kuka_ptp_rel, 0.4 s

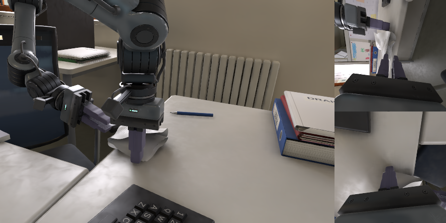R joints 43 15 -70 55 -62 -38 23, 476 -116 13, 1 0 -100, -100 2 -1, 0. L joints -11 2 -53 64 41 15 106, 362 -10 22, 93 -23 -28, -27 7 -96, 14. Torso joints 530. Base. Camera 599 -557 291, -14 92 -36, 98 18 7

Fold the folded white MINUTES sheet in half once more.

R: PTP_REL {A1 -0.01, A2 0.06, A3 0.01, A4 0.08, A5 -0.04, A6 -0.02, A7 0.03}
L: PTP_REL {A1 2.39, A2 0.52, A3 0.00, A4 -2.46, A5 -3.35, A6 0.83, A7 0.90}
